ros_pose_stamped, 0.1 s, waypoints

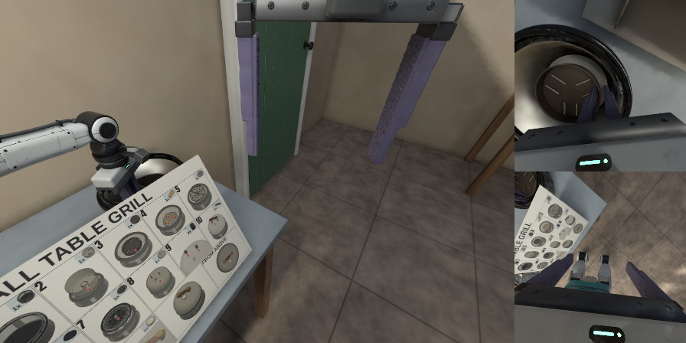R 371 -35 418, 0 0 -100, 0 -100 0, 128. L 542 396 70, 0 0 -100, -100 -6 0, 16. Base. Camera 155 8 553, 77 8 -63, 10 -99 0
right_pose: {position: {x: 0.3706, y: -0.0351, z: 0.4184}, orientation: {x: 1.000, y: 0.000, z: 0.000, w: 0.000}}
right_gripper: {position: 0.1280}
left_pose: {position: {x: 0.5418, y: 0.3960, z: 0.0696}, orientation: {x: 0.728, y: -0.685, z: 0.000, w: 0.000}}
left_gripper: {position: 0.0162}
base: {forward: 0.0000, left: 0.0000, turn_left: 0.000}

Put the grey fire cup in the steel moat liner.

right_pose: {position: {x: 0.3709, y: -0.0349, z: 0.4184}, orientation: {x: 1.000, y: 0.000, z: 0.000, w: 0.000}}
left_pose: {position: {x: 0.5417, y: 0.3960, z: 0.0811}, orientation: {x: 0.728, y: -0.685, z: 0.000, w: -0.002}}
left_gripper: {position: 0.0164}
base: {forward: -0.0005, left: 0.0000, turn_left: -0.001}
